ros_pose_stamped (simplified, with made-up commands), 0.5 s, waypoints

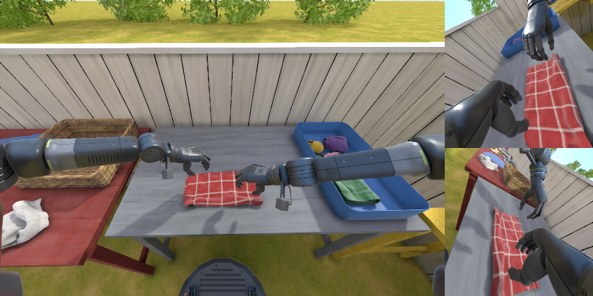R 378 -94 877, 7 11 -99, 48 87 13, 43, tips 15 18 124, 21 75 125, 4 75 125, -12 76 121, -28 78 109. L 457 95 887, 7 -11 -99, -45 88 -13, 42, tips 15 -18 124, 21 -76 125, 4 -76 125, -12 -76 121, -28 -78 109. Base. Head 0 43. Camera 95 0 1383, 70 0 -71, 0 -100 0
right_pose: {position: {x: 0.3779, y: -0.0944, z: 0.8773}, orientation: {x: 0.250, y: 0.966, z: 0.061, w: 0.023}}
right_gripper: {position: 0.0425}
right_thumb: {thumb_x: 0.0150, thumb_y: 0.0178, thumb_z: 0.1241}
right_index: {index_x: 0.0207, index_y: 0.0752, index_z: 0.1252}
right_middle: {middle_x: 0.0039, middle_y: 0.0754, middle_z: 0.1251}
right_ring: {ring_x: -0.0122, ring_y: 0.0761, ring_z: 0.1215}
right_little: {little_x: -0.0277, little_y: 0.0782, little_z: 0.1090}
left_pose: {position: {x: 0.4569, y: 0.0955, z: 0.8869}, orientation: {x: -0.236, y: 0.970, z: -0.062, w: 0.020}}
left_gripper: {position: 0.0423}
left_thumb: {thumb_x: 0.0152, thumb_y: -0.0184, thumb_z: 0.1241}
left_index: {index_x: 0.0206, index_y: -0.0758, index_z: 0.1255}
left_middle: {middle_x: 0.0039, middle_y: -0.0756, middle_z: 0.1252}
left_ring: {ring_x: -0.0124, ring_y: -0.0756, ring_z: 0.1213}
left_little: {little_x: -0.0277, little_y: -0.0778, little_z: 0.1091}
base: {forward: 0.0000, left: 0.0000, turn_left: 0.000}
head: {pan: 0.000, tilt: 0.750}

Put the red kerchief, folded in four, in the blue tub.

right_pose: {position: {x: 0.3696, y: 0.0020, z: 0.8326}, orientation: {x: 0.001, y: 1.000, z: -0.005, w: 0.000}}
right_gripper: {position: 0.0430}
right_thumb: {thumb_x: 0.0148, thumb_y: 0.0181, thumb_z: 0.1243}
right_index: {index_x: 0.0207, index_y: 0.0751, index_z: 0.1252}
right_middle: {middle_x: 0.0037, middle_y: 0.0750, middle_z: 0.1250}
right_ring: {ring_x: -0.0122, ring_y: 0.0756, ring_z: 0.1223}
right_little: {little_x: -0.0276, little_y: 0.0782, little_z: 0.1090}
left_pose: {position: {x: 0.4821, y: 0.0038, z: 0.8439}, orientation: {x: 0.001, y: 1.000, z: 0.003, w: -0.004}}
left_gripper: {position: 0.0422}
left_thumb: {thumb_x: 0.0153, thumb_y: -0.0185, thumb_z: 0.1242}
left_little: {little_x: -0.0277, little_y: -0.0779, little_z: 0.1090}
base: {forward: 0.0000, left: -0.0001, turn_left: 0.000}
